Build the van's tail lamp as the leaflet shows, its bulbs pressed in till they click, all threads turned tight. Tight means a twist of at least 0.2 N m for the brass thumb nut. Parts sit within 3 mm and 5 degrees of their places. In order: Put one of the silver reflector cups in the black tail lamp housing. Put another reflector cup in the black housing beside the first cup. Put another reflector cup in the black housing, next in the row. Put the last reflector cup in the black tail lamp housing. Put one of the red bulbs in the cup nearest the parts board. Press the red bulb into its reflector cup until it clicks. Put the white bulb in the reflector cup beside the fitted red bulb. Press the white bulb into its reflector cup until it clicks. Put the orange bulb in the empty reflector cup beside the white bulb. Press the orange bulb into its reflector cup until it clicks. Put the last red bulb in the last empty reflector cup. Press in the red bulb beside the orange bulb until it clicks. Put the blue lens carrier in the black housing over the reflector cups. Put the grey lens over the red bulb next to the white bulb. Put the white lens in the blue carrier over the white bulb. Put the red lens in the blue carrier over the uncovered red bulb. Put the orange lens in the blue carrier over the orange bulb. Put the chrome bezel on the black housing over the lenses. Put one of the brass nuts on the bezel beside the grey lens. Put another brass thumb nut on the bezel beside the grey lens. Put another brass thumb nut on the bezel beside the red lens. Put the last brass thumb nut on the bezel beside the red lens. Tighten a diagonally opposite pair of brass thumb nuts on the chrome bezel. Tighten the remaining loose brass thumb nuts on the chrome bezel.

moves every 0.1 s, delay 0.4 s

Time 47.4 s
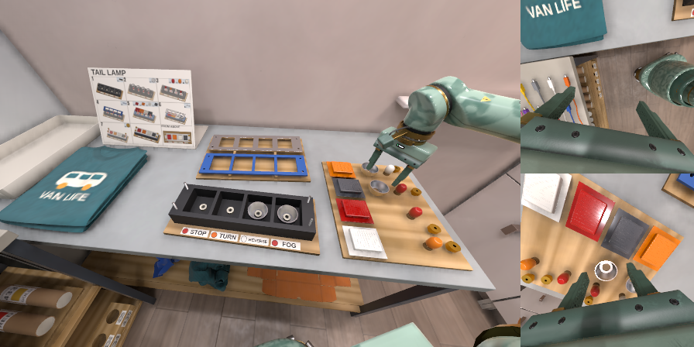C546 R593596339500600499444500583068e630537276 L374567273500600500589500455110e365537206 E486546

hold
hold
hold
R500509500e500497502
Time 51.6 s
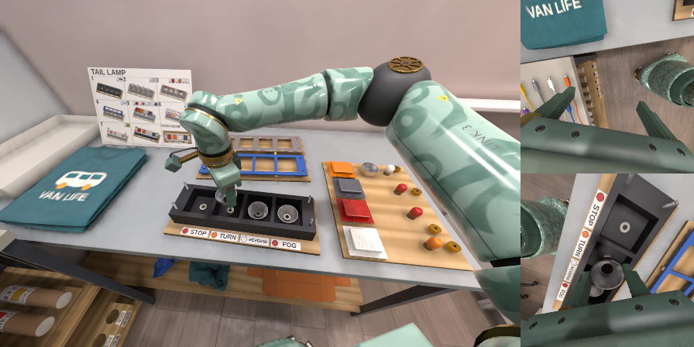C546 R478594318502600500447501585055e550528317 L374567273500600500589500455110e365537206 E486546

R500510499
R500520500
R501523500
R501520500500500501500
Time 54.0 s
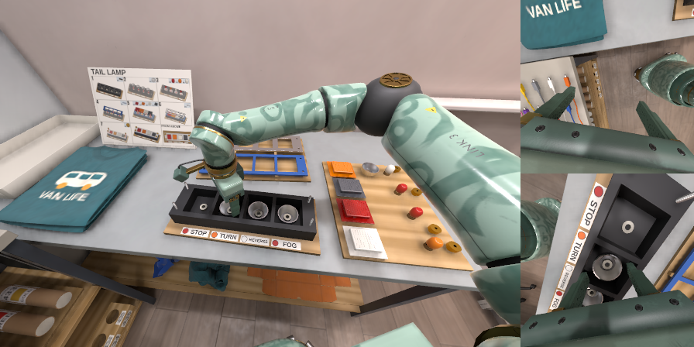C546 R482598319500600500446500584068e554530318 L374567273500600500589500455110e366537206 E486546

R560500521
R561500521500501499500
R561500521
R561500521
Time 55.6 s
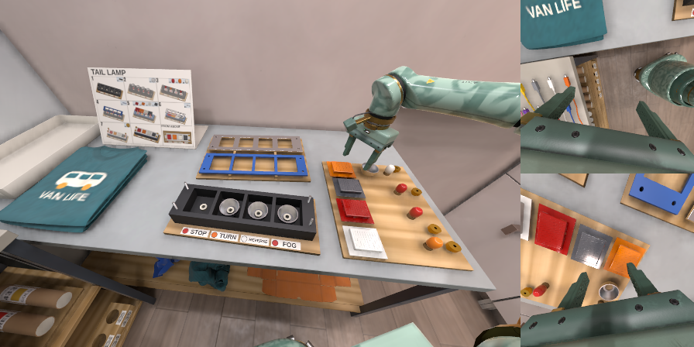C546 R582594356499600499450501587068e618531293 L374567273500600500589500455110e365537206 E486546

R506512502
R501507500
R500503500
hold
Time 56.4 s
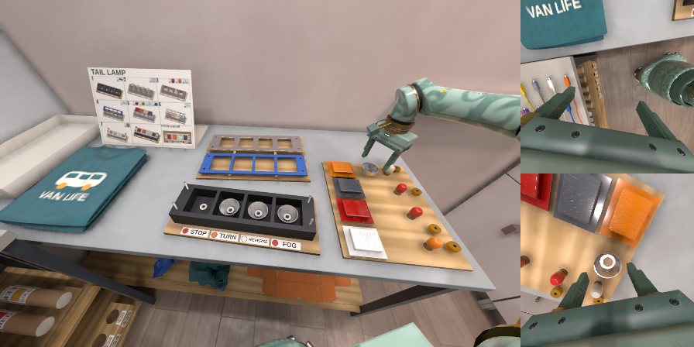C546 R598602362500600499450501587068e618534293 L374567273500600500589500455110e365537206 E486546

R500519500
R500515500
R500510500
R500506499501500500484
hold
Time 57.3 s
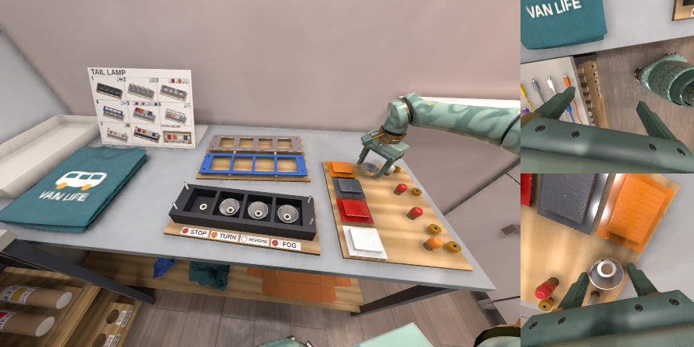C546 R598611362500600500450501587056e617538294 L374567273500600500589500455110e365537206 E486546

R498469499
R485460495e501482497
R470460491
R456468488
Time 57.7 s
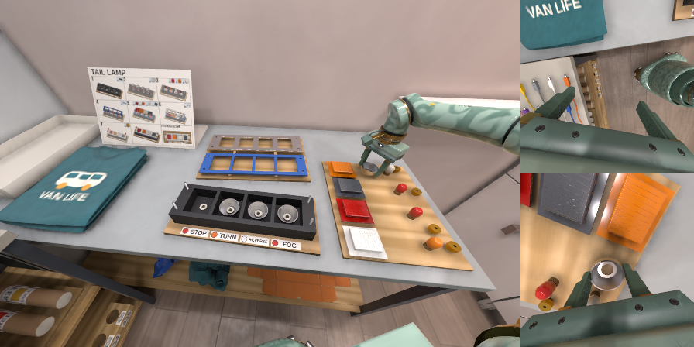C546 R598609362500600500450500587055e617537294 L374567273500600500589500455110e365537206 E486546

R448480485
R444490483
R442495483499499500500
R442498483
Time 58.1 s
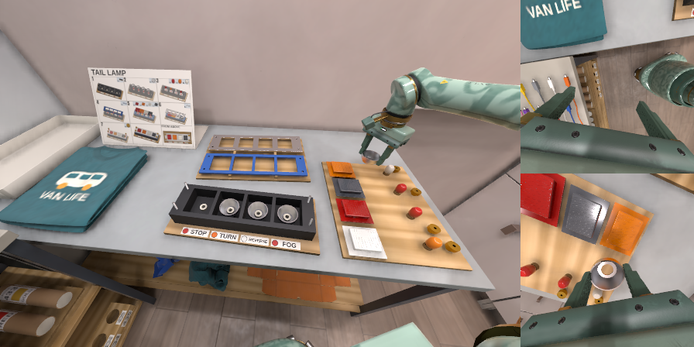C546 R586593359501600500450500587055e617530293 L374567273500600500589500455110e365537206 E486546

R441499483
R442500482500499501500
R442500482e471493519
R442500483e468494519
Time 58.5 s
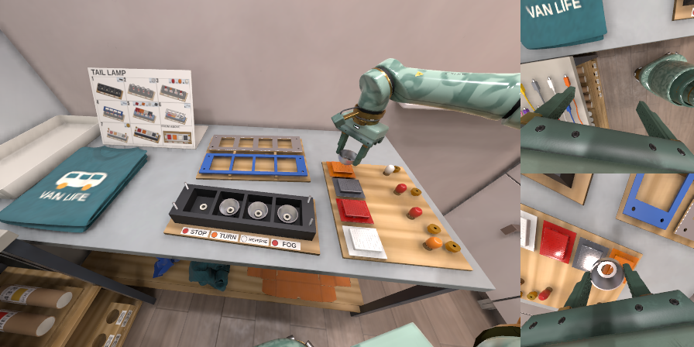C546 R561590352502600500450501586055e611527299 L374567273500600500589500455110e365537206 E486546

R442499484
R442499483500499501500
R442500483
R442500483
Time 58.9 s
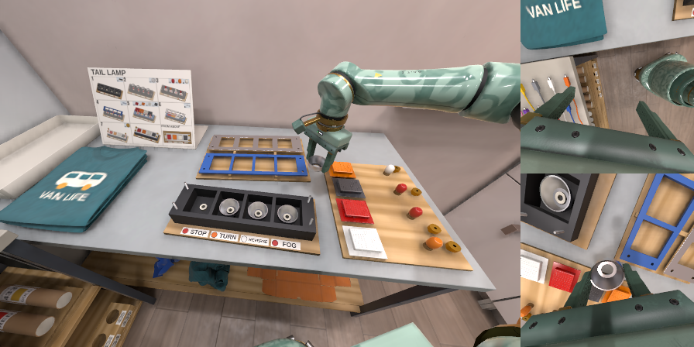C546 R536590344502600500449501586055e598525307 L374567273500600500589500455110e365537206 E486546

R442499483
R442499483500499501500
R443500484
R442500484
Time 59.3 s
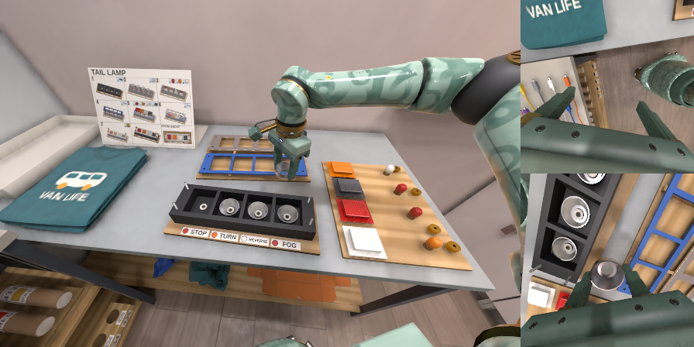C546 R511590336502600500448501586055e579525315 L374567273500600500589500455110e365537206 E486546

R442500483
R443500484500499501500
R444500484
R454505487
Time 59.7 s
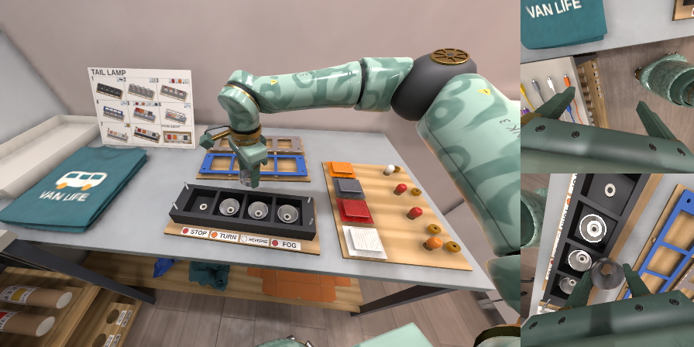C546 R486590329501600500448501585055e557526317 L374567273500600500589500455110e365537206 E486546

R467510491
R482511496
R494509499
R499506500
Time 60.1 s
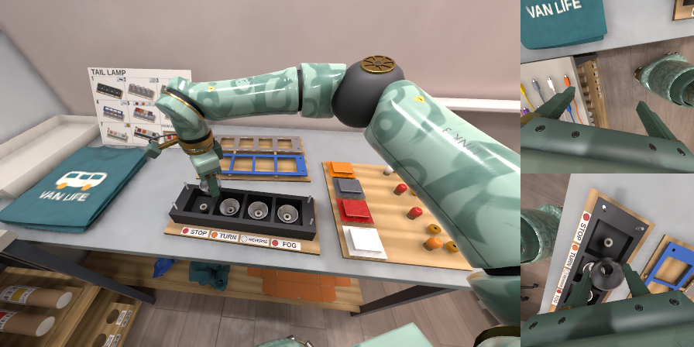C546 R462592321501600500447501585055e535527313 L374567273500600500589500455110e366537206 E486546

R500503500
hold
hold
hold
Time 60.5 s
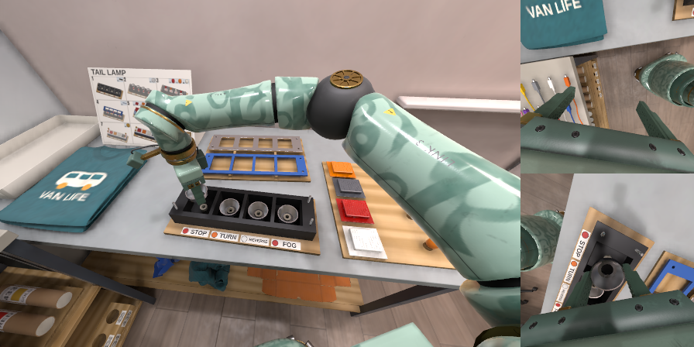C546 R458595320501600500447501585055e529530312 L374567273500600500589500455110e365537206 E486546

R501510500
R500521500
R500524499
R500520499
R501515499
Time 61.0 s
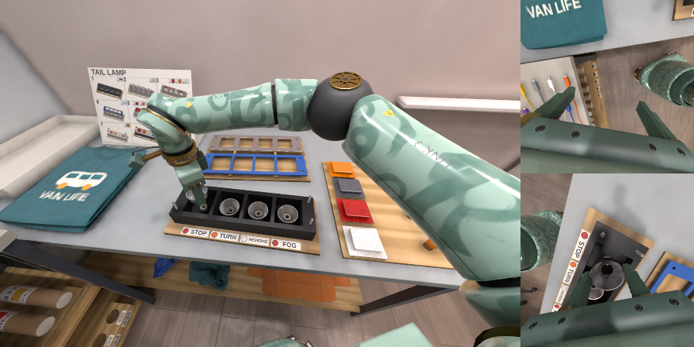C546 R458596321500600500447500585055e530532312 L374567273500600500589500455110e365537206 E486546

R501510500
R501508500
R500507500
R501507500499500499506
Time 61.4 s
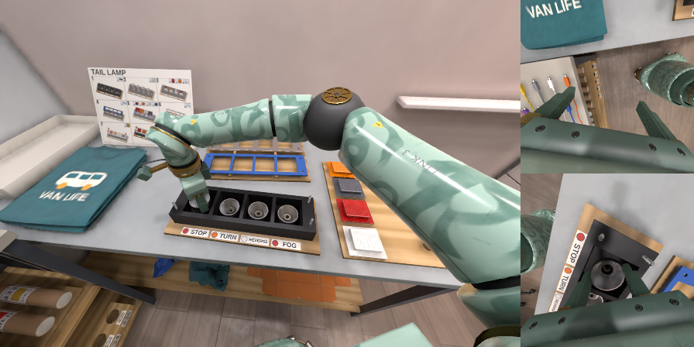C546 R458606320501600500447501585055e529537312 L374567273500600500589500455110e365537206 E486546

R502506501499500499500
hold
hold
hold
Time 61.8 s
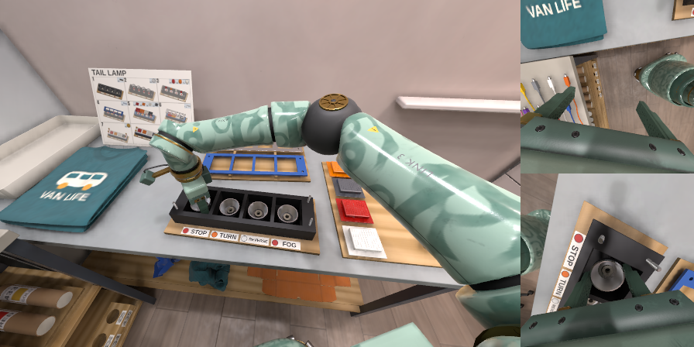C546 R458608320500600500447500585056e528539312 L374567273500600500589500455110e365537207 E486546

hold
R500500500501500500510
R500501500501500500504
R500500500
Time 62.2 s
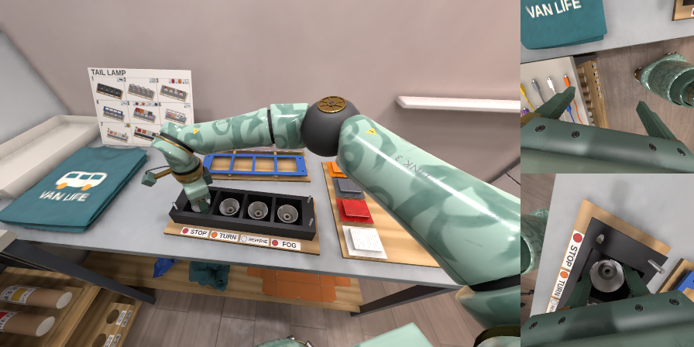C546 R458609321501600499447501585055e529539312 L374567273500600500589500455110e365537206 E486546

hold
R500490500
R500474500
R511464501500501500481
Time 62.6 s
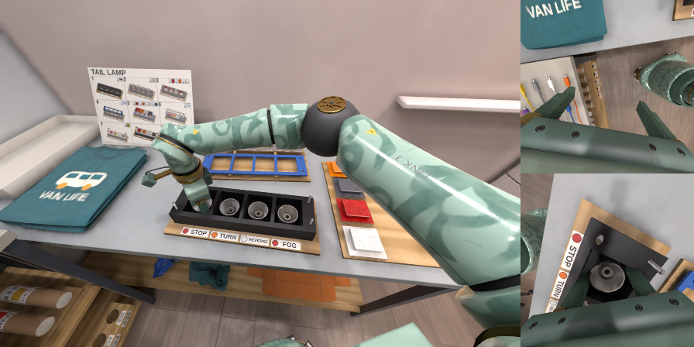C546 R458609321501600500447500585059e529539312 L374567273500600500589500455110e365537206 E486546

R531463502500503500500
R548472504500505500500
R558486506499507500500e557491512
R562495507499508500500e560499509
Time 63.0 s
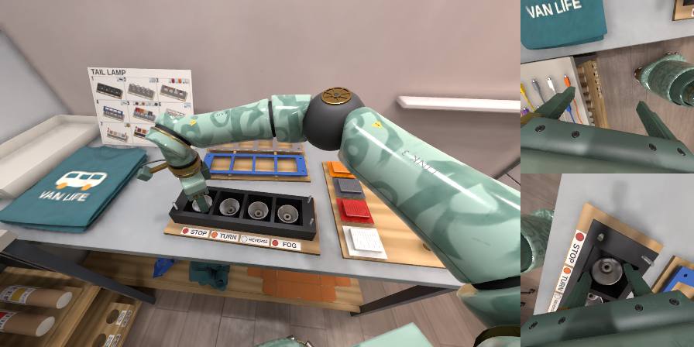C546 R460600321501600500447500585040e531533313 L374567273500600500589500455110e366537206 E486546

R564499506500508499500
R565500506500508499500
R565500506499508499500
R565500506499508499500
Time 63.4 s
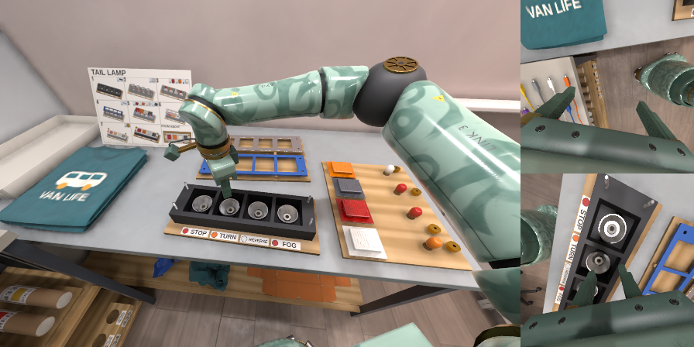C546 R483592324500600500456500590040e555527317 L374567273500600500589500455110e365537206 E486546

R565501506500508499500
R564501506500508499500
R565500506500508499500
R565500506500508499500
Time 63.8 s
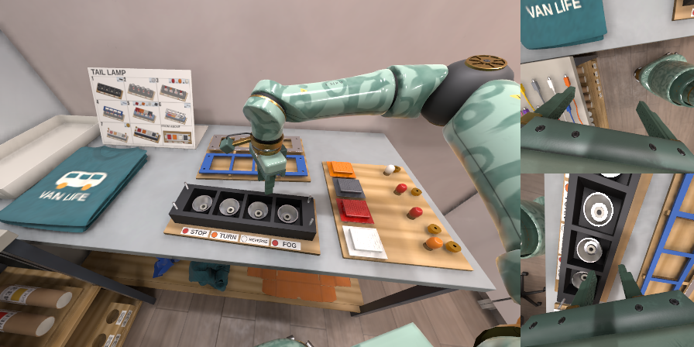C546 R511592327500600500466500594040e582527315 L374567273500600500589500455110e365537206 E486546

R565500507499508499500
R564500507499508499500
R564500506500508499500
R565501506500508499500
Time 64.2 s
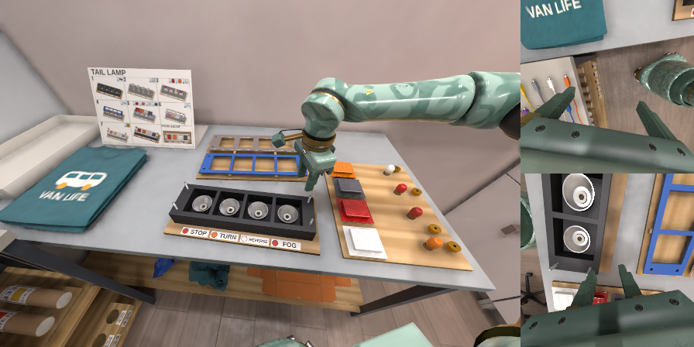C546 R538592330500600501478500597040e605528303 L374567273500600500589500455110e365537206 E486546

R565501507500508499500
R564500506500508499500
R565500506500508499500
R565501507500508499500
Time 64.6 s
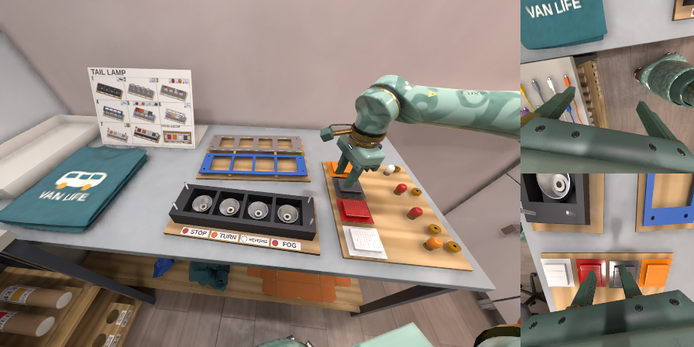C546 R565592333500600500489500599040e622532288 L374567273500600500589500455110e365537206 E486546

R564503507500508499500
R557508506500507499500
R545515504500505499500
R529517502500503499500
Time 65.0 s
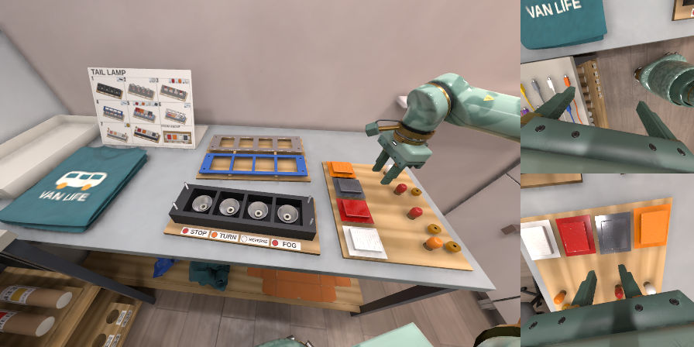C546 R593592336500600500501500600040e631537274 L374567273500600500589500455110e365537206 E486546

R513515500
R504510500
R501506500
hold
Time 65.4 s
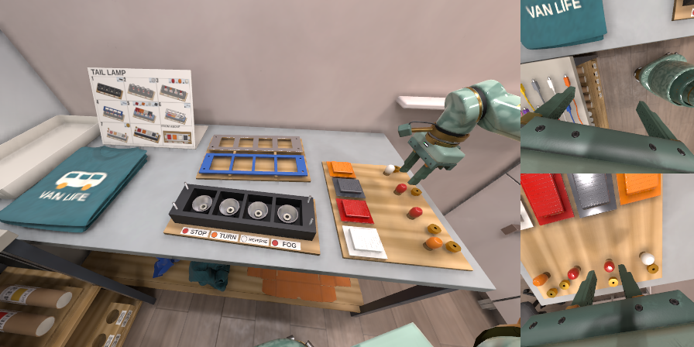C546 R612597338500600499509501600040e633540269 L374567273500600500589500455110e365537206 E486546

hold
hold
R500510500
R500520500
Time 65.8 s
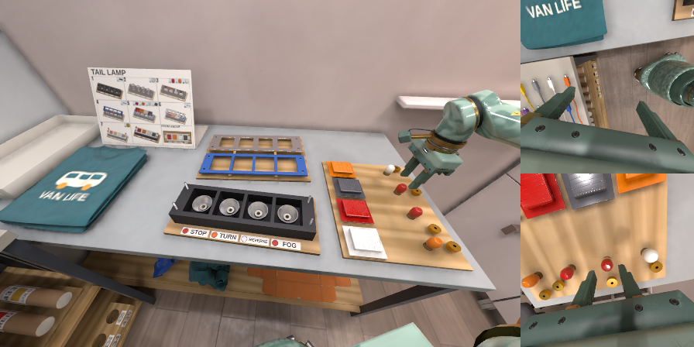C546 R613601339500600499509501600040e633540269 L374567273500600500589500455110e365537206 E486546

R500519499
R500511499500500500479
R500505500
R500501500
hold
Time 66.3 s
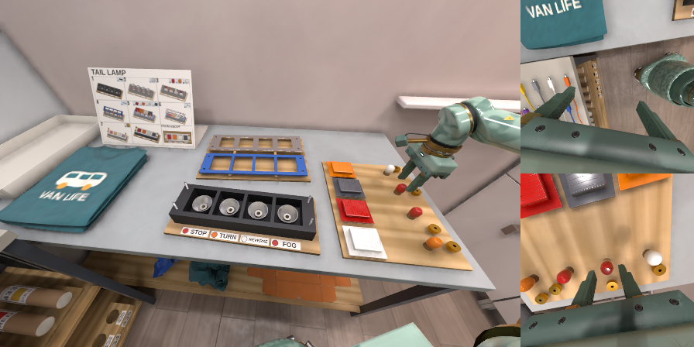C546 R613606339501600499509501600040e633541270 L374567273500600500589500455110e365537206 E486546

R500500500
R501494500500500500493
R501486500500500500504
R500473500
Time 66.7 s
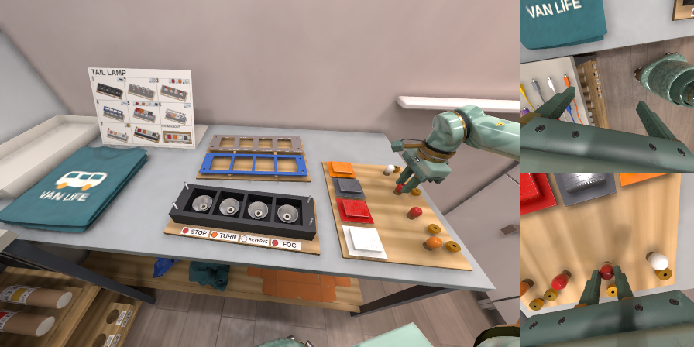C546 R612608339501600499509501600024e633541270 L374567273500600500589500455110e365537206 E486546

R496464498
R481463494
R464466490
R451476487
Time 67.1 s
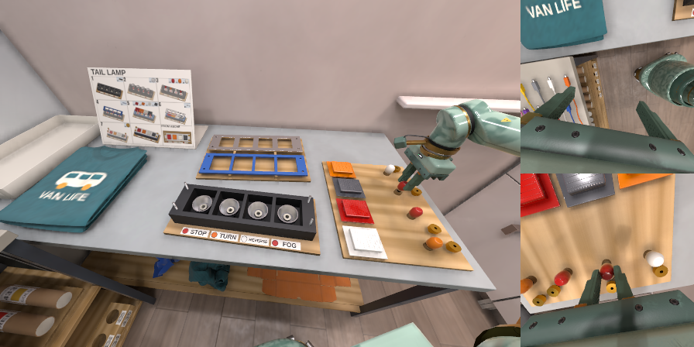C546 R613602339500600500509500600024e633540269 L374567273500600500589500455110e365537206 E486546

R443487485499501500500e494489514
R441494484e491487518 Le499497499
R440497483500501501500e489487522
R440499483500501501500e486488526
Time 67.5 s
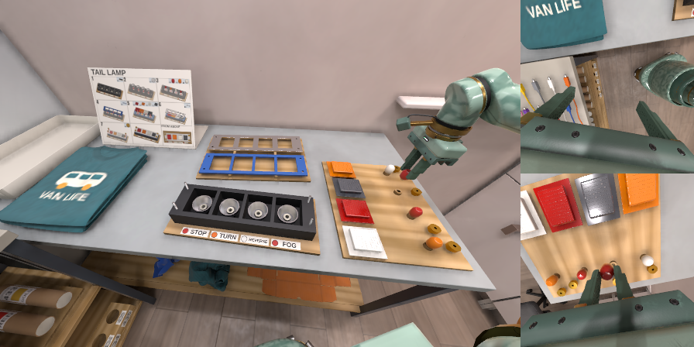C546 R599588335501600500509500600024e633539271 L374567273500600500589500455110e365537206 E486546

R440500484e481487529
R439500483500501501500
R439500483
R440500483
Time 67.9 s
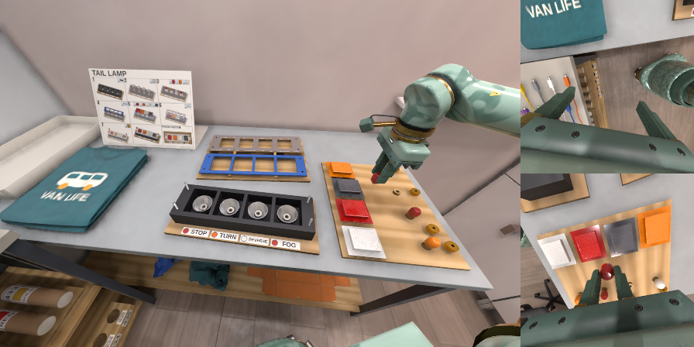C546 R573587328502600500511500599024e627533280 L374567273500600500589500455110e365537206 E486546

R439500483
R439501484499501501500
R441504484
R453510487500501502500
